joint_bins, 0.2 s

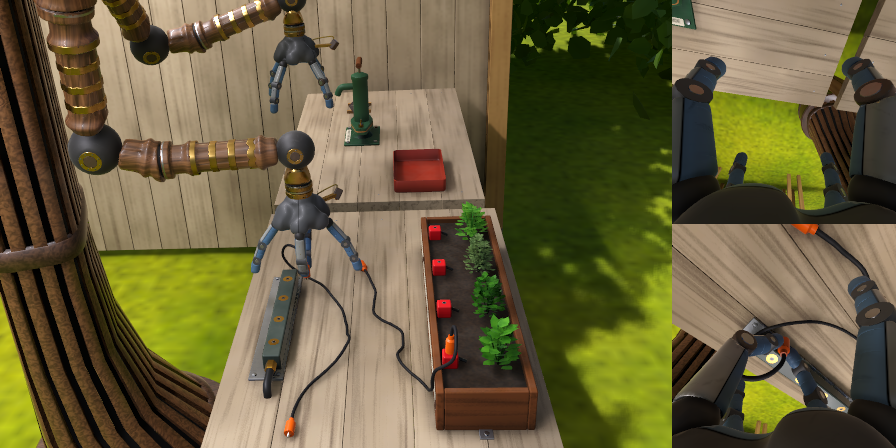R joints 56 -16 -43 103 -11 -91 95, 458 -249 868, 0 -1 -100, -33 -94 1, 11, tips 0 -14 179, 117 0 177, -2 16 178, -116 0 177. L joints 67 32 -73 102 32 -109 140, 611 368 1065, 0 0 -100, 57 -82 0, 195, tips 0 110 179, 110 0 179, 0 -110 179, -110 0 179. Torso joints 646. Base. Camera 162 -1708 1731, 22 86 -46, 96 -28 -6

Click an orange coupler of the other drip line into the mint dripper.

128 129 127 129 128 126 129 0 128 128 128 128 128 128 128 128 128 128 128 128 128 128 128 128 128 128 128 255 128 128 128 128 128 128 128 128 128 128 128 128 128 128 128 128
